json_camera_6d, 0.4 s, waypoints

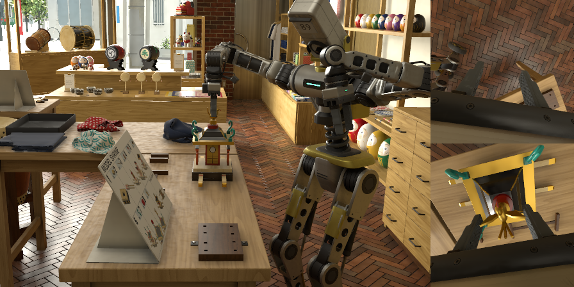R -8 -124 2038, -2 97 24, 4 25 -97, 67. L 371 -44 1480, 18 98 9, -61 19 -77, 60. Base. Camera 640, 2 -97 -24
{"right": {"position": [-0.008, -0.124, 2.038], "rotation": [0.999, 0.005, 0.047, 0.045, 0.245, -0.968], "gripper": 0.067}, "left": {"position": [0.371, -0.044, 1.480], "rotation": [0.774, -0.087, -0.628, -0.606, 0.186, -0.773], "gripper": 0.060}, "base": [0.000, 0.000, 0.000]}

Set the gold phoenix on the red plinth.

{"right": {"position": [-0.008, -0.123, 2.038], "rotation": [1.000, 0.012, 0.020, 0.017, 0.245, -0.969], "gripper": 0.087}, "left": {"position": [0.371, -0.045, 1.480], "rotation": [0.774, -0.087, -0.628, -0.606, 0.186, -0.773], "gripper": 0.060}, "base": [-0.001, 0.000, 0.000]}
